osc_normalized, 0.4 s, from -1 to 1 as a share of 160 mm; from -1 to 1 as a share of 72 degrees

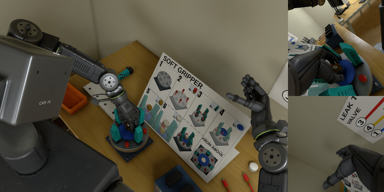R 514 -229 444, 17 97 17, 98 -15 -14, 81, tips 13 -10 103, 18 89 104, 3 90 105, -11 90 102, -24 88 86. L 418 79 111, 0 1 -100, 17 99 1, 33, tips 12 -16 104, 20 -62 105, 5 -62 105, -8 -34 54, -18 -33 48. Base. Camera -19 -284 998, 52 35 -78, 56 -83 0

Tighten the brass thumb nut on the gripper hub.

[0.003, -0.006, -0.002, 0.000, 0.000, 0.000, -1.00, 0.000, 0.000, 0.000, 0.000, 0.000, 0.000, 0.000, 0.000, 0.000, 0.000, 0.000, 0.000, 0.000, 0.000, 0.000, 0.003, -0.006, 0.001, -0.001, 0.000, 0.004, 0.16, 0.000, 0.000, 0.000, 0.000, 0.000, 0.000, 0.000, 0.000, 0.000, 0.000, 0.006, 0.009, -0.003, 0.000, 0.006, 0.000, 0.000, 0.000]
